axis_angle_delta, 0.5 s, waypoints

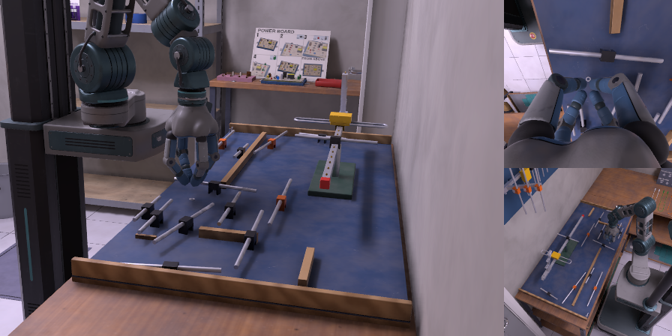R 346 -272 64, 0 -1 -100, 67 -74 1, 14, tips 0 -16 157, 16 0 157, 0 16 157, -16 0 157. Base. Camera 696 -1388 445, -18 94 -29, 98 20 3

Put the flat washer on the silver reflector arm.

position: 0.3 -0.3 -4.0; rotation: -0.52 -0.80 0.28 1.9; gripper: 1.3; thumb: 0.0 0.0 0.0; index: 0.1 0.0 0.0; middle: 0.0 0.0 0.0; ring: 0.0 0.0 0.0
base: 0.0 0.0 0.0
